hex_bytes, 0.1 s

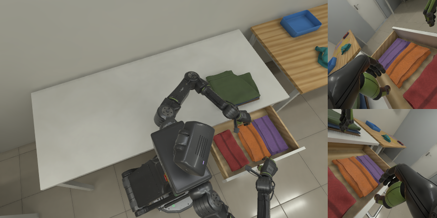R 553 1213 215, 12 95 29, 66 -30 69, 32, tips 15 23 125, 21 70 126, 4 70 126, -12 70 121, -28 73 110. L 456 1175 449, 7 100 4, -99 7 -7, 34, tips 15 -22 124, 21 -71 125, 4 -71 125, -13 -72 122, -28 -74 110. Base. Camera 2066, -2 90 43, 100 2 0

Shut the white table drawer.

7997CF7EE78383D792AA78008008008008008008008008008008008008008008007F58117C0810817804A45800800800800800800800800800800800800800800800800800800
